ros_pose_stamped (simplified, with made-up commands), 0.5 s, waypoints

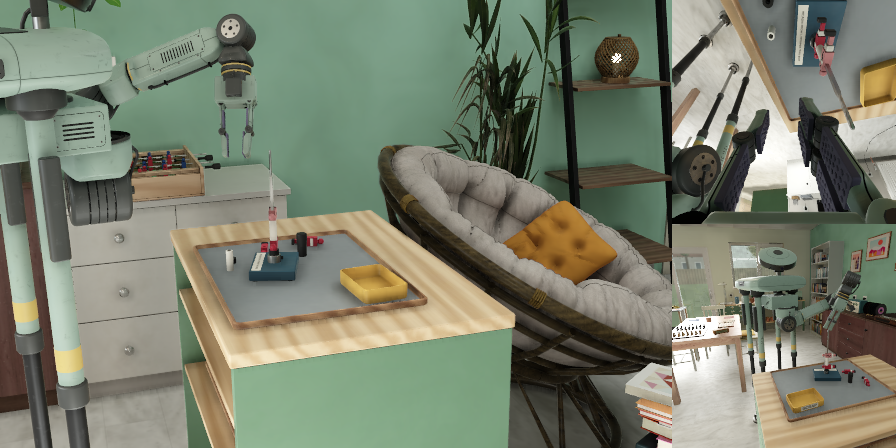R 542 62 273, -23 -34 -91, 82 -57 0, 30. Base. Camera -270 -1560 615, 52 81 -27, 83 -55 -2
pose: {position: {x: 0.5423, y: 0.0622, z: 0.2734}, orientation: {x: 0.865, y: 0.455, z: -0.185, w: 0.100}}
gripper: {position: 0.0302}
base: {forward: 0.0000, left: 0.0000, turn_left: 0.000}

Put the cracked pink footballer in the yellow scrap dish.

pose: {position: {x: 0.5991, y: 0.0249, z: 0.3043}, orientation: {x: 0.849, y: 0.448, z: -0.249, w: 0.132}}
base: {forward: -0.0001, left: 0.0002, turn_left: 0.000}
